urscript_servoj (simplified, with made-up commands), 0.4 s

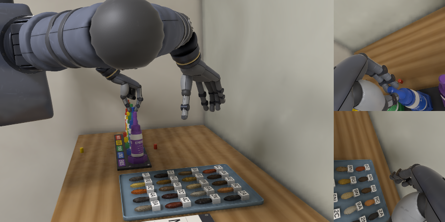R joints 91 94 -87 136 -105 60 -150, 406 -315 237, 0 0 -100, 95 30 0, 96, tips 15 -12 123, 21 106 124, 4 106 125, -13 107 122, -28 104 102. L joints 103 46 -113 126 50 -64 84, 492 127 182, 2 -2 -100, -99 17 -2, 5, tips 15 -36 124, 24 -56 126, 6 -56 125, -10 -42 56, -22 -42 51. Torso joints 764. Base. Camera -173 -949 395, 60 78 -18, 79 -61 -5
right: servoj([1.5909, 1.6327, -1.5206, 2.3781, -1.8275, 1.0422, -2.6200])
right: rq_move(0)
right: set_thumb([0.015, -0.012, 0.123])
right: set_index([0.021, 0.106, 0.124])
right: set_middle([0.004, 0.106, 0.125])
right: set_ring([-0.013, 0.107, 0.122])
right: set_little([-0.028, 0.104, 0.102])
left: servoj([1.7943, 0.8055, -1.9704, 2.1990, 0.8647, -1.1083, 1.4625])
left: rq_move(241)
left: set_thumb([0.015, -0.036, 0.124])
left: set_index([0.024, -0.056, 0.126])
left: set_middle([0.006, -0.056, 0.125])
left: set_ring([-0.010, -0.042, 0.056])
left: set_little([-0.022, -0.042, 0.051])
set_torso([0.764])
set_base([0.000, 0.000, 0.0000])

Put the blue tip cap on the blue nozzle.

right: servoj([1.5911, 1.6315, -1.5205, 2.3768, -1.8272, 1.0426, -2.6201])
left: servoj([1.7909, 0.8038, -1.9707, 2.1966, 0.8621, -1.1076, 1.4632])
left: rq_move(231)
left: set_thumb([0.015, -0.033, 0.124])
left: set_index([0.024, -0.058, 0.126])
left: set_middle([0.006, -0.058, 0.125])
left: set_ring([-0.011, -0.042, 0.056])
left: set_little([-0.021, -0.041, 0.052])
set_base([0.000, 0.000, -0.0001])
